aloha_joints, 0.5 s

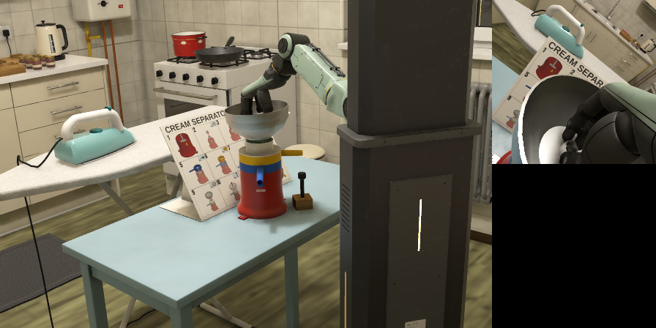R joints -13 -6 119 13 -78 -21, 483 162 259, 0 0 -100, 81 58 0, 13, tips 20 38 148, 31 70 149, 7 70 149, -14 52 67. Torso joints 824. Base. Camera -1189 544 723, 93 -19 -32, -22 -98 -5
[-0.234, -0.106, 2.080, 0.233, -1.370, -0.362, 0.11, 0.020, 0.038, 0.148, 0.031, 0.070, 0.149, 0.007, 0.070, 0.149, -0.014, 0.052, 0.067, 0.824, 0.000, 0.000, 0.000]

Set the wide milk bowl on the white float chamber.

[-0.237, -0.113, 2.054, 0.233, -1.336, -0.367, 0.00, 0.019, 0.050, 0.144, 0.029, 0.063, 0.147, 0.007, 0.065, 0.147, -0.014, 0.051, 0.067, 0.824, 0.000, 0.000, 0.000]
